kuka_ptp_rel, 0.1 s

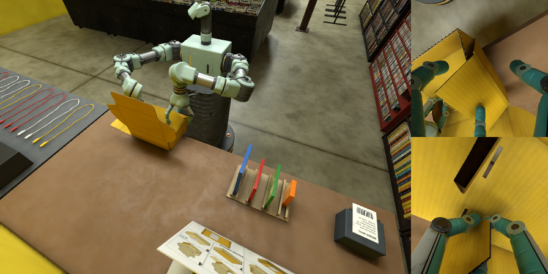R joints 97 25 -93 82 -124 105 116, 596 -127 16, 15 0 -99, 4 100 0, 0, tips 0 -7 144, 3 9 144, -5 3 146. L joints 102 24 -79 93 -127 124 115, 520 83 121, 13 -6 -99, 3 100 -5, 98, tips 0 57 147, 48 -30 147, -50 -27 147. Torso joints 214. Base. Camera 1077 483 768, -59 -27 -76, -42 91 0

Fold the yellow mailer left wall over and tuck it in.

R: GRIP(36.7)
L: PTP_REL {A1 -1.77, A2 1.91, A3 0.94, A4 8.08, A5 -4.27, A6 -1.91, A7 6.25}
L: GRIP(125.3)
L: SET_thumb({thumb_x 0.0, thumb_y 4.4, thumb_z 0.0})
L: SET_index({index_x 2.1, index_y -0.5, index_z -0.1})
L: SET_middle({middle_x -5.3, middle_y -3.1, middle_z -0.6})
